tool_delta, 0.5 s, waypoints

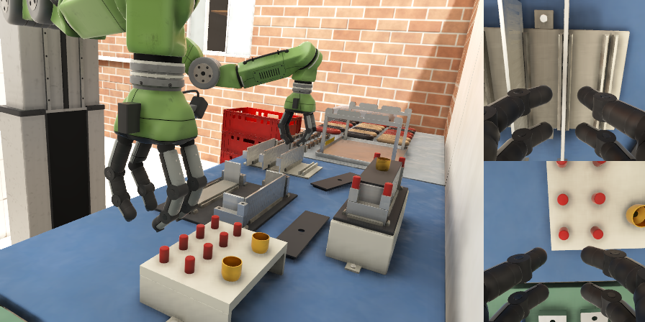R -93 188 416, 0 100 -1, 88 0 -48, 28, tips 18 -22 146, 18 22 147, -18 22 147, -18 -23 147. L 189 232 1124, -1 100 0, 88 1 -48, 21, tips 18 18 147, 18 -18 147, -18 -18 146, -18 18 147. Base. Camera 325, 2 27 96, 100 -8 0

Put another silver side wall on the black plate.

R499500500500500500500t500500500i500500500m500500500r500501500 L499499535498501500501i500499500m500500501r500501499 B500500500
